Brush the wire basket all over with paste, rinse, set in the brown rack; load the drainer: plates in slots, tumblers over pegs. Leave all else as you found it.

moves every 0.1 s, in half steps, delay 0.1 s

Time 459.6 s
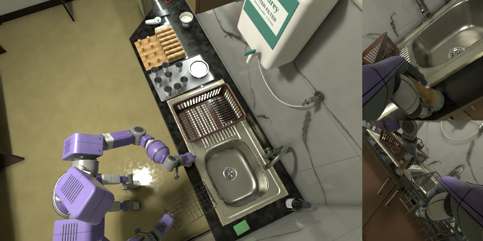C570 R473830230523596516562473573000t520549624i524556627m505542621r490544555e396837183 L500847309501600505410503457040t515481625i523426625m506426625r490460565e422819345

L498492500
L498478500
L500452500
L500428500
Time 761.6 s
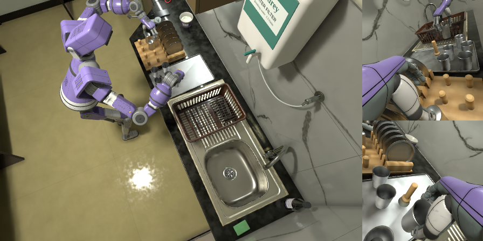C570 R482821444491599510550496587046t515515624i524576625m506577625r490542557e428809373 L433821537501595467413517546064t515493624i523414625m507414625r490459566e339784570

R490474513525512525500 L519474492464484504500
R488476516527512525500 L523476491466484504500
R486478516527514525500 L525478489464482504500
R486478516527514525500 L527480489464482504500
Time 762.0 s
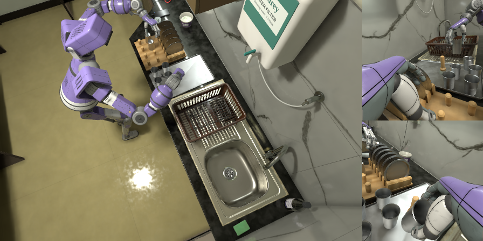C570 R478815448475592530559490580046t515515624i524576625m506577625r490542557e427811374 L438815534504583444407524529064t515493624i523414625m507414625r490459566e341787569

R484480518527514525500 L529480486464482504500
R484480520527514525500 L530482484466484506500
R482482520527512525500 L532484484466484506500
R483482522527512523500 L532486484466482506500
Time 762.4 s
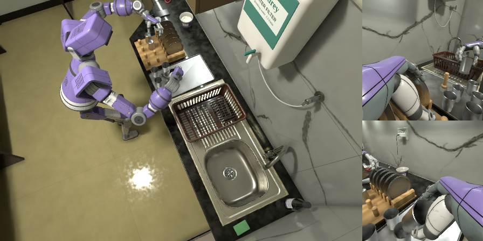C570 R474810453463577551569486571046t515515624i524576625m506577625r490542557e424816375 L445810530509566425404524511064t515493624i523414625m507414625r490459566e344791567

R483484526527514523500e478534517 L534486482466482506500e511512495
R483484528527514523500 L534486480466482506500e511512495
R484486532527514525500 L534488478465482506500e511516493
R486488534527514525500 L531488476464482504500
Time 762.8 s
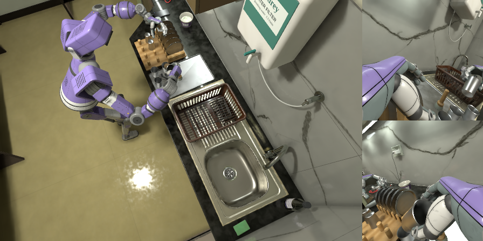C570 R471806460457558569579486560046t515515624i524576625m506577625r490542557e419823379 L452806525516545412402519492064t515493624i523414625m507414625r490459566e347794566

R490488537527514525500 L531488476466482504500
R493490543527514525500 L531490472465482506500
R498490547527514523500 L531490470465484506500
R504492550527514525500 L528490468466484504500
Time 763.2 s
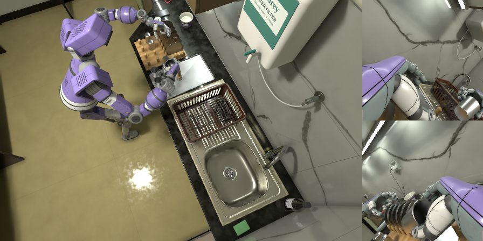C570 R469803469457534583586489549046t515515624i524576625m506577625r490542557e414830386 L460803519527523406404511475064t515493624i523414625m507414625r490459566e349798563

R511494555527512525500 L526490469466482504500e508532483
R517494556527510525500 L524490465470484504500
R524496562527510525500 L523494457474488503500
R524498551521508520500 L524496451484492502500
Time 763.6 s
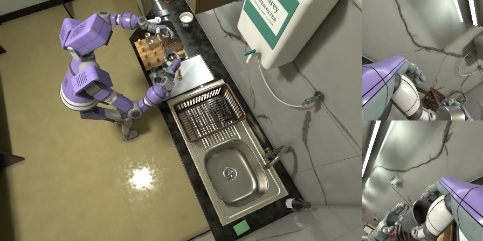C570 R473801482460508591591497540046t515515624i524576625m506577625r490542557e411834398 L465800511537502407407501463064t515493624i523414625m507414625r490459566e352804560

R518498534514504512500 L524498447
R510498517 L522498449
R503500506502502502500t502515498m500492498r500501499 L516500454
L514500466
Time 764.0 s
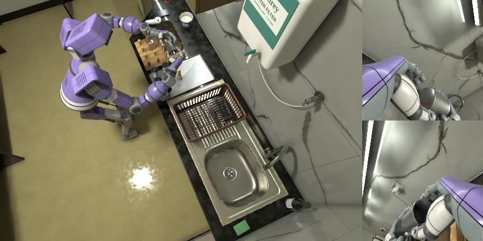C570 R476800487461500592592500539046t515515624i524576625m506577625r490543556e411834403 L470800501538500408408500462064t515493624i523414625m507414625r490459566e358803558

L509500477
L504500487
L501500496
hold
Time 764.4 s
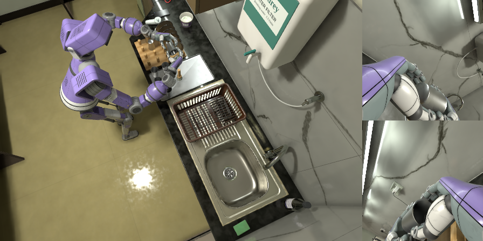C570 R476800487462500592592500538046t515515624i524576625m506577625r490543556e411834403 L471800497538500408408500462064t515493624i523414625m507414625r490459566e361802557

hold
Lt500494500i500506500m500506500
Lt500489500i500512500m500511500
Lt500488500i500512500m500512500
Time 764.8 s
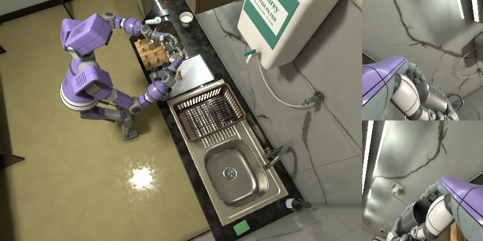C570 R476800487462500592592500538046t515515624i524576625m506577625r490543556e411834403 L471800497538500408408500462054t515489624i523419625m507419625r490459566e361802557

Lt500489500i500511500m500512500
Lt500499500i500505500m500505500
Li500501500m499500500
Lt501494499i500502499m499502499r500500499
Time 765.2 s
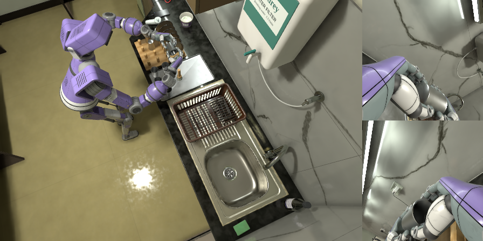C570 R476800487462500592592500538046t515515624i524576625m506577625r490543556e411834403 L471800497538500408408500462043t515485625i524427626m507426626r490459566e361802557

Lt501487498i500504499m499504498r500500497
Lt501485498i499506499m500506498
Lr500500497
Lt501485498i499508499m500508499r500500497
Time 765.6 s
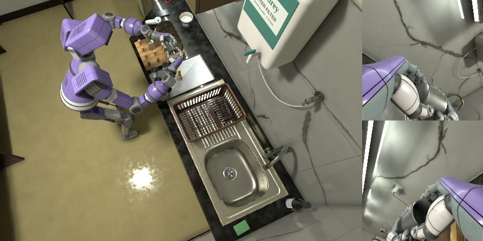C570 R476800487462500592592500538046t515515624i524576625m506577625r490543556e411834403 L471800497538500408408500462041t515482624i524427625m506426625r490459563e361802557

hold
Lm500508498r500500497
Lr500499497
hold
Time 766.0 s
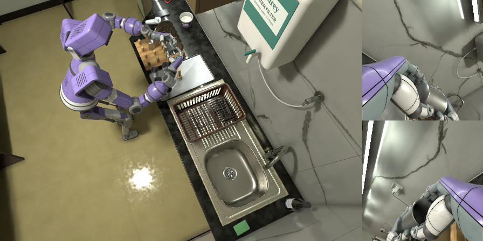C570 R476800487462500592592500538046t515515624i524576625m506577625r490543556e411834403 L471800497538500408408500462040t515483625i524428625m506427625r490459559e361802557

Lt500485497r500499497
hold
hold
Lr500499499
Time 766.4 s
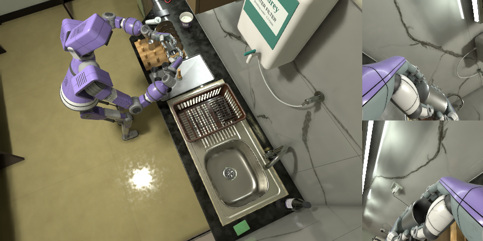C570 R476800487462500592592500538046t515515624i524576625m506577625r490543556e411834403 L471800497538500408408500462040t515483624i524428625m506427625r490458557e361802557

hold
hold
Rt500507499i500496500m500496499
Rt500501500i500499500m500499500
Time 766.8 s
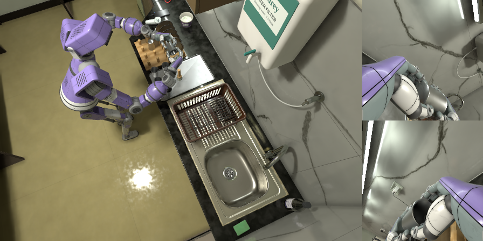C570 R476800487462500592592500538047t515515624i524576625m506577625r490543556e411834403 L471800497538500408408500462040t515483624i524428625m506427625r490457556e361802557

Rt500499500i500501500m500501500
Rt500499500i500502500m500502500
Rt500498500i500503500m500503500
Rt500498500i500503500m500503500
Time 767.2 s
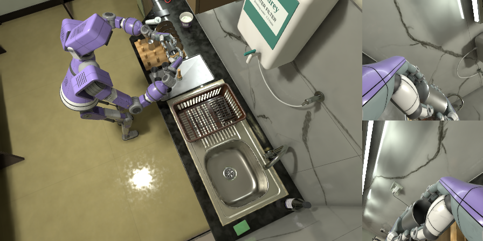C570 R476800487462500592592500538051t515512624i524578626m506579625r490543556e411834403 L471800497538500408408500462040t514483624i524428625m506427625r490457556e361802557

Rt500492500i500509500m500508500r500498504
Ri500509500m500508500r500497506
Rt500495500m500507500r500498507
Rr500499506
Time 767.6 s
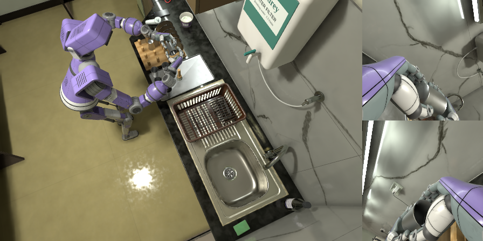C570 R476800487462500592592500538067t515505625i524588626m506587625r490541561e411834403 L471800497538500408408500462040t514483624i524428625m506427625r490457556e361802557

Rr500500504
Rr500500503
R501500496
R505500489
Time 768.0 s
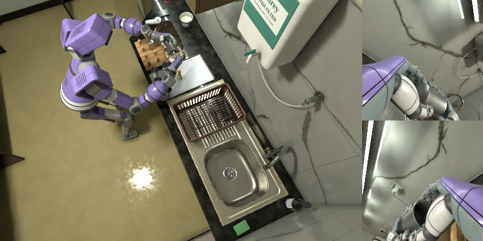C570 R476800486462500592592500538068t515505625i524588626m506588625r490541565e411834403 L471800497538500408408500462040t514483624i524428625m506427625r490457556e361802557

R509502477 L495500511
R510506465498500498500 L489500526502500500500
R500518464491498493500 L480502537508504497500
R483532474484496486500 L476504537518510496500
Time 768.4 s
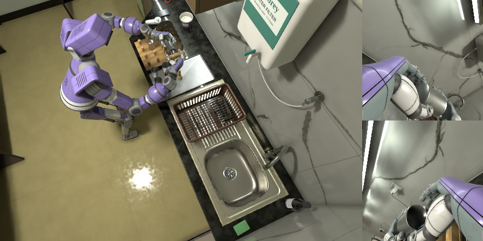C570 R477802480461503592592499539068t515505625i524588626m506588625r490541566e411834399 L469800502537502407407501463040t514483624i524428625m506427625r490457556e357803558

R468544488479496480500 L474508535528512495500e480486515
R466544498477496477500 L473508529534514494500e484478516
R468542504473494475500 L473508525535516494500e488478516
R473534507473492477500 L474508521535518494500e490478513
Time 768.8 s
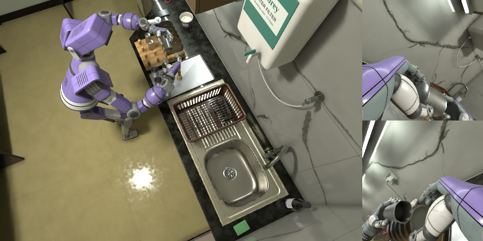C570 R470812479461526588590491543068t515505625i524588626m506588625r490541566e408835393 L463803508528523407404513474040t514483624i524428625m506427625r490457556e353800562

R479526511473492477500 L476510519534518494500e494476513
R484522514473494477500 L476508517534518496500t502485497e493474511
R486520514473494477500 L474510515536518496500
R488514514473492477500 L473508513536518496500
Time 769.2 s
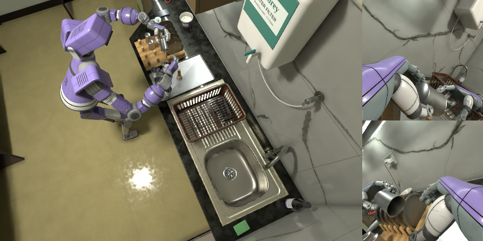C570 R466818481463549579586486549068t515505625i524588626m506588625r490541566e411833390 L457806512517545413403522492040t515483624i524428625m506427625r490457556e352795564

R490512515473490477500 L477510511536516496500
R492510517473490477500 L477508511536516496500
R494510515473492479500 L477510509534518498500
R494508515473492477500 L477512507536518498500
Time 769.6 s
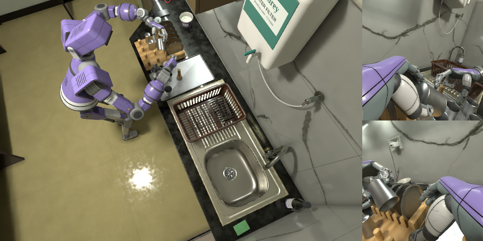C570 R464821484468570564579483558068t515505625i524588626m506588625r490541566e416829391 L451809515509567426404524511040t515483624i524428625m506427625r490457556e351790566

R494508515473490479500 L479512507536516498500
R494508515471490479500 L478510505536516498500
R494508513471490479500 L478512505534518498500
R493508511473488479500 L478514505534518496500
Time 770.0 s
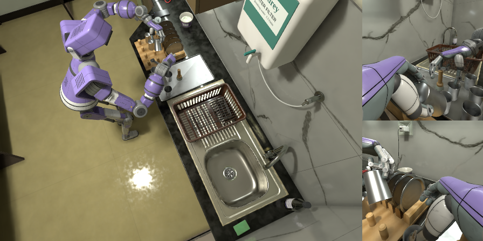C570 R463824486476586545572484568068t515505625i524588626m506588625r490541566e422824393 L446812517502584446407521529040t515483624i524428625m506427625r490457556e351785567

R493508509473488481500 L478516505534518496500
R493510509472488481500 L479518507536518498500e500478504
R491510509472488481500 L481518506536516498500e500478504
R491510507472488481500 L481520508536516498500e500484504
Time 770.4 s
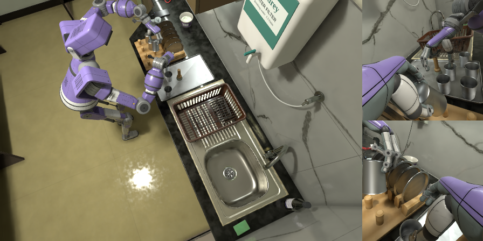C570 R462826487486596525563490577068t515505625i524588626m506588625r490541566e427820397 L442817520499595469412514545040t515483624i524428625m506427625r490457556e351782568

R489512505472488481500 L479524509534518498500e500488502
R488512503473486481500 L481524508534518496500
R490510503478488485500 L485520508530516496500
R492510501483492492500 L487518506522510497500
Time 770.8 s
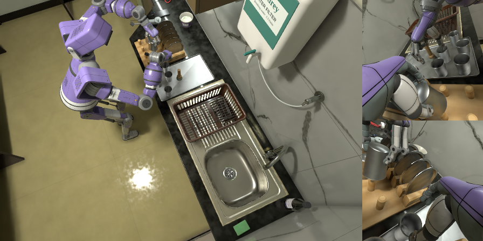C570 R460829487498600505555497583068t515505625i524588626m506588625r490541566e430816401 L438822523499600493419503558040t515483624i524428625m506427625r490457556e351780568

R496506500489496495500 L493510505514506498500
hold
L500500500502502500500
hold
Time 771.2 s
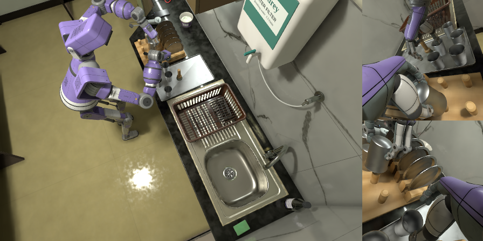C570 R460830487500600500554500584068t515505625i524588626m506588625r490541566e431815402 L437823524500600500420500561040t515483624i524428625m506427625r490457556e351779568

hold
R500508500 L502512498
R500520500 L501528496500500498500
R502534498 L501546496501500496500
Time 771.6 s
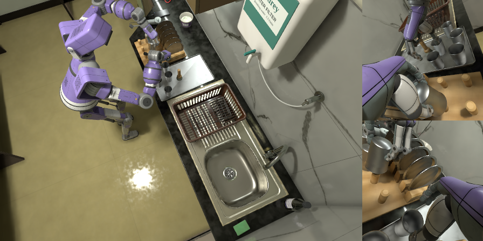C570 R460832487500600500554500584068t515505625i524588626m506588625r490541566e430816402 L437826523501600500421501561040t515483624i524428625m506427625r490457556e351781568

R502546498 L502558498
R502546500 L500558498
R500544500 L500554498
R500530500 L500538500
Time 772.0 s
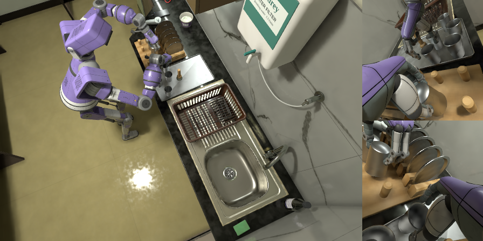C570 R460841487500600500554500584068t515505625i524588626m506588625r490541566e427820400 L437838523502600501421501561040t515483624i524428625m506427625r490457556e350786567

R500516500 L500520500
R500506500 L500506502
hold
L500500500t500485498i498508498m501507498
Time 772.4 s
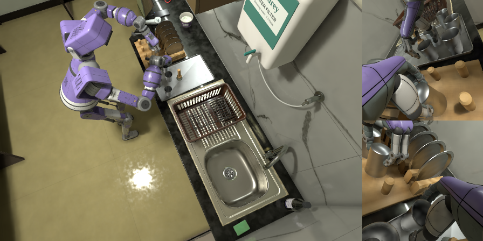C570 R460844487500600500554500584068t515505625i524588626m506588625r490541566e427820399 L437841523502600501421501561040t515483624i524428625m506427625r490457556e350787567

hold
Rt500502500i500498500m500497500 Lt500489499i499506499m500505499
Rt500508500i500492500m500492500 Lt500496500i500502500m499502500
Rt500511500i500489500m500488500 Lt501500500i501499500m499499500
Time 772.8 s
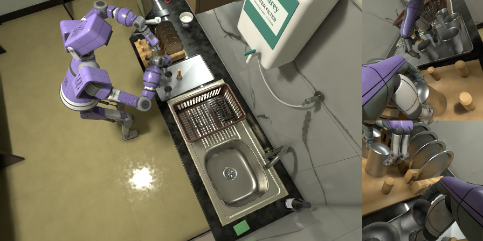C570 R460844487500600500554500584063t515507625i524586626m506586625r490541566e427821399 L437841523502600501421501561041t514484624i523428625m507427625r490457556e350787567

Rt500511500i500489500m500488500 Lt501501500i500498500m500499500
Rt500510500m500495500 Lt501501500i500498500m500498500
Rt500499500i499499500m500499500 Lt500502500i500497500m500497500
Rt500505499i499498499m500498499r500500499 Lt500505500i500493500m500493500r500501501
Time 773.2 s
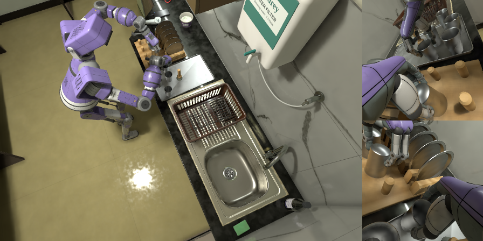C570 R460844487500600500554500584048t515514625i524578626m506578626r490541566e427820399 L437841523502600501421501561045t515485625i524426625m506425626r490457556e350787567

Rt501510498i499495499m500494498r500500497 Lt500509500i500488500m500489500r500501505
Rt501515498i499493499m500493498 Lt500507500
Rr500500497 Lt500504500r500501505
Rt501515498i499491499m500492498r500500497 Lr500501505
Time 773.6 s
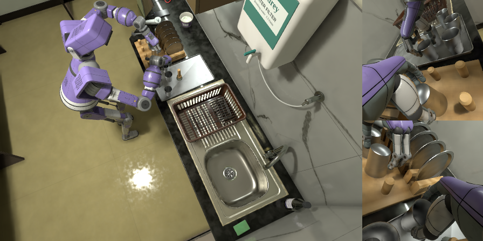C570 R460844487500600500554500584047t515515624i524577625m506577625r490541563e427821399 L437841523502600501421501561064t515493625i524414625m506414626r490459561e350787567

Lr500501505
Rr500500497
Rt500515498i500492499r500501497
hold
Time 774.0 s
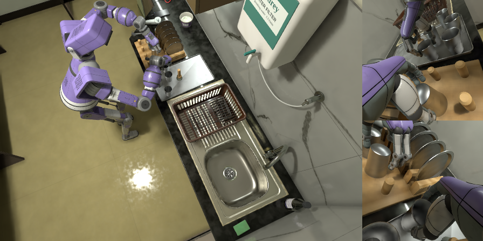C570 R460844487500600500554500584046t515515624i524577625m506576625r490541559e427821399 L437841523502600501421501561064t515493625i524414625m506414626r490460566e350787567

Rr500501497 L500492500
R500496500 L500480500
R500484500 L500458500498498500500
R500466500t501515498r500501499 L500440500494498501500e497474506
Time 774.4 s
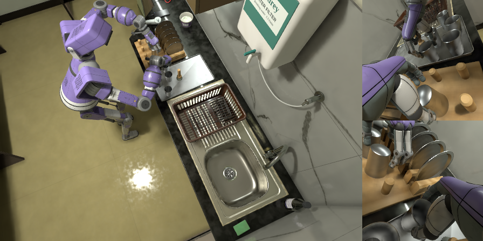C570 R460842487500600500554500584046t515515624i524577625m506576625r490542556e427820400 L437836523502600500420502560064t515493625i524414625m506414626r490460566e350785567

R500440500 L504442500486494500500e495478507
R500422500 L508456499476488499500e491490505
R502426500504502503500 L510466501470484500500
R502438500513504506500 L512468503468484502500
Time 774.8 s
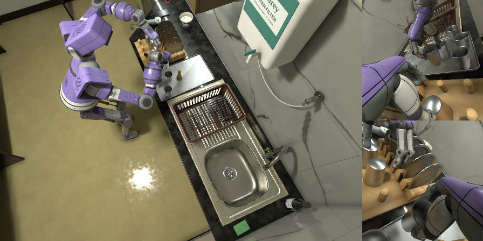C570 R460828487499600501554499584046t515515624i524577625m506576625r490543556e431815402 L439825522503599485416511553064t515493625i524414625m506414626r490460566e349782568

R503458496522508511500 L514472500466482502500
R503476496528510517500 L516474500464482500500
R505486495533510520500 L518474502464482502500
R506490497533510520500 L518474502466484502500
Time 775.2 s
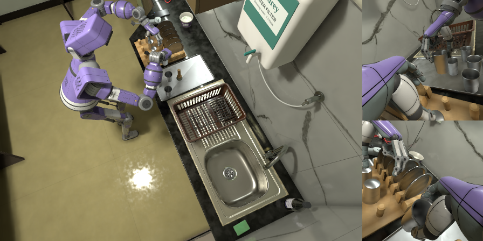C570 R461821487489597521560490579046t515515624i524577625m506576625r490543556e429817399 L442819521505592461410521537064t515493625i524414625m506414626r490460566e347784568

R506492497533510520500 L520474502464482502500
R504492500531510520500 L522476501464482502500
R504494500531508520500 L522478501464482502500
R504496500533508520500 L522480501464484504500
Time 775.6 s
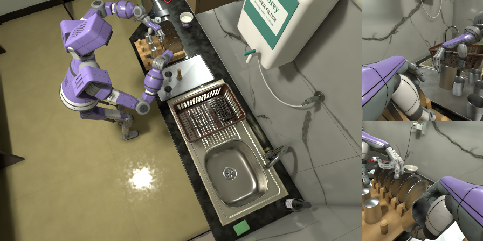C570 R461819488477587544568481571046t515515624i524577625m506576625r490543556e424823395 L447813521510578439405526519064t515493625i524414625m506414626r490460566e347787568

R506496501531508522500 L524480501464484504500
R506496501531508522500 L524482499466484504500
R508496501531508522500 L524482497466484504500
R508496501531508522500 L526484497464484504500
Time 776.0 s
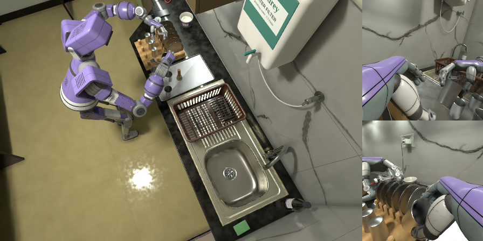C570 R462817489468569564575477562046t515515624i524577625m506576625r490543556e418829395 L452808520515561422403525501064t515493625i524414625m506414626r490460566e348791566

R510494503531506524500 L526486495464484504500e505514493
R512494503529506525500 L523486493464484504500
R514492500529506525500 L521488491465484506500
R514490500527506527500 L521490489465484506500
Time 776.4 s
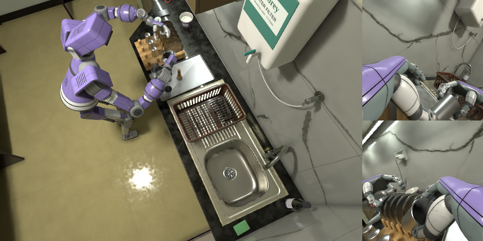C570 R465815490460547579582479554046t515515624i524577625m506576625r490543556e412833397 L458805518523539411403519483064t515493625i524414625m506414626r490460566e350795565

R518482498527508527500 L521490487464486504500
R520480496525508527500 L520490485464486504500
R524474495524508529500 L518494484465486506500
R527466493522508530500 L518494482466486504500
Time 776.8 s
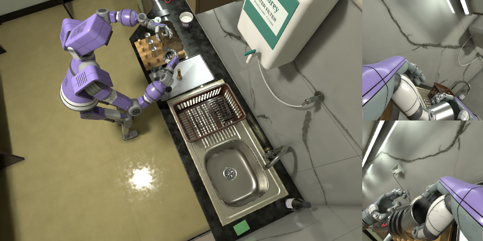C570 R469810489458521588588487545046t515515624i524577625m506576625r490543556e410835400 L463802515532515406405508469064t515493625i524414625m506414626r490459566e351800562

R531458488522510530500 L519494473470488504500
R531460486517508526500 L520496463476490503500
R521470489512506519500 L520498453
R511484495505504511500 L522500447496498500500
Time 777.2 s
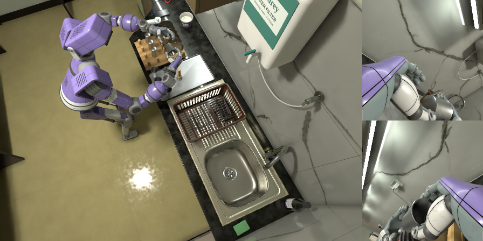C570 R475801487461502592592498539046t515515624i524577625m506576625r490543556e411834403 L467800507538500408408500462064t515493625i524414625m506414626r490460566e354804559

R506492497t502515498m499493499 L520498453
L517500460
L512500470
L507500479
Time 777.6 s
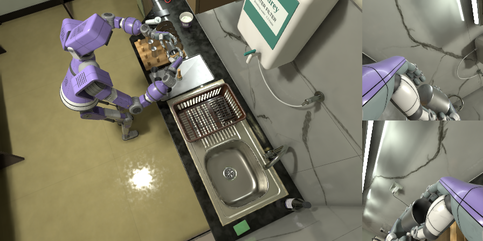C570 R476800486462500592592500538046t515515624i524577625m506576625r490543556e412834403 L471800498539500408408500461064t515493625i524414625m506414626r490460566e360803557

hold
L502500498
hold
hold
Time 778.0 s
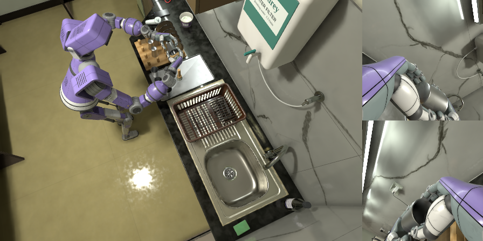C570 R476800486462501592592500538046t515515624i524577625m506576625r490543556e412834403 L471800497539500408408500461064t515493625i524414625m506414626r490460566e361803557

Lt500498500i500502500m500503500
Lt500492500i500508500m500509500
Lt500489500i500512500m500512500
Lt500489500i500512500m500512500
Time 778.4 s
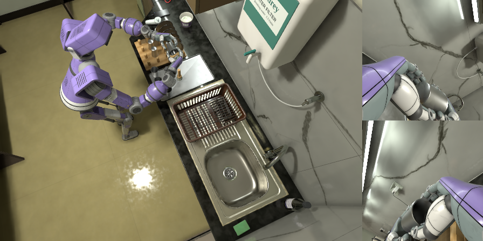C570 R476800486462501592592500538046t515515624i524577625m506576625r490543556e412834403 L471800497539500408408500461051t515487625i524421626m506421626r490460566e361803557

Lt500490500i500510500m500506500
Lt500502500i500505500m500506500
Lt500498499i500502499m500502499
Lt501492498i499504499m500504498r500500498
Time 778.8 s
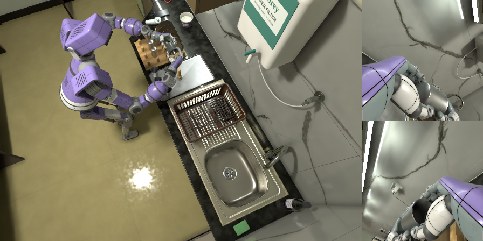C570 R476800486462501592592500538046t515515624i524577625m506576625r490543556e412834403 L471800497539500408408500461043t515485625i524427626m506428626r490460566e361803557

Lt501484498i499505499m500505498r500500497
R500500500 Lt501485498i499506499
Lt501485498i499508499m500507499r500500497
Rt500515498i499492499m501493499 Li499509499m500508498r500500497
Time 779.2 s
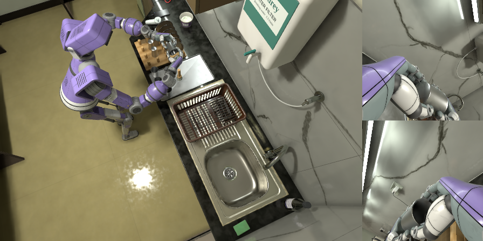C570 R476800486462501592592500538046t516515624i524577625m506576625r490543556e412834403 L471800497539500408408500461040t515482624i523427625m506428625r490459563e361803557

hold
Lr500499497
hold
hold
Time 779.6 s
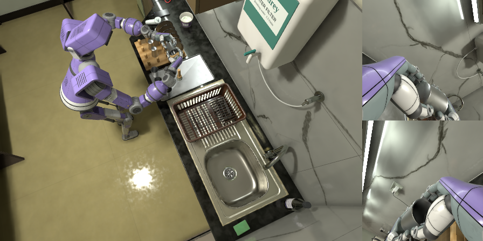C570 R476800486462501592592500538046t515515624i524577625m507576626r490543556e411834403 L471800497539500408408500461040t515483624i523427626m507428625r490459559e361803557

Lr500499497
hold
hold
hold
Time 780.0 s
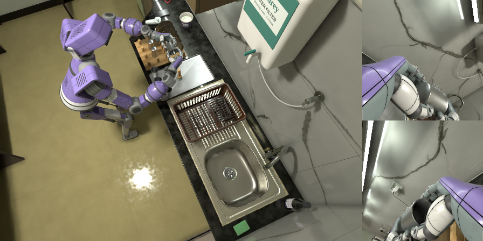C570 R476800486462501592592500538046t515515624i524577625m507576626r490543556e411834403 L471800497539500408408500461040t515483624i523427626m507428625r490458556e361803557

Rt500508499i500496499m500496499
Rt500501500i500499500m500499500
Rt500499500i500501500m500501500
Rt500499500i500502500m500502500
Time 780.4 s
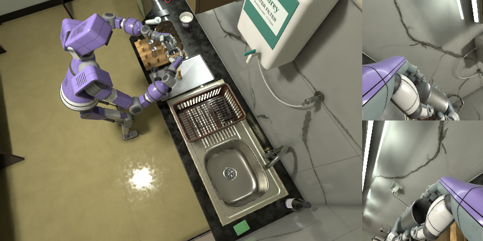C570 R476800486462501592592500538049t515513624i524578625m507577626r490543556e411834403 L471800497539500408408500461040t515483624i523427626m507428625r490458556e361803557

Rt500498500i500503500m500503500
Rt500497500i500503500m500503500
Rt500492500i500508500m500509500r500499504
Ri500508500m500509500r500498506
